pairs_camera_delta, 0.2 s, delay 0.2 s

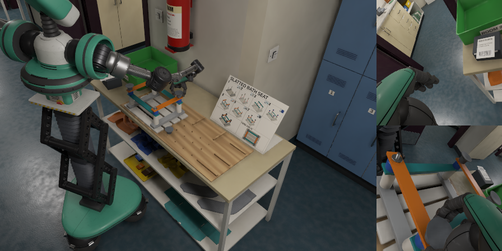R -57 -190 1841, -2 76 65, -98 -15 14, 38, tips 15 19 125, 24 72 126, 6 72 125, -10 41 66, -22 39 59. L -837 -432 1863, -2 77 64, -34 60 -72, 96, tips 15 12 123, 21 -106 124, 4 -106 125, -13 -107 122, -28 -104 102. Base. Camera 1220, 2 -76 -65

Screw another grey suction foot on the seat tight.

R: position x=+0 y=+0 z=+0 grip=-18 thumb thumb_x=+1 thumb_y=+16 thumb_z=-4 index index_x=-1 index_y=-6 index_z=-2 middle middle_x=+0 middle_y=-5 middle_z=-3 ring ring_x=+0 ring_y=+0 ring_z=-3 little little_x=+1 little_y=+0 little_z=-3 | L: position x=+0 y=+0 z=+0 | base forward=+0 left=+0 turn_left=+0.0
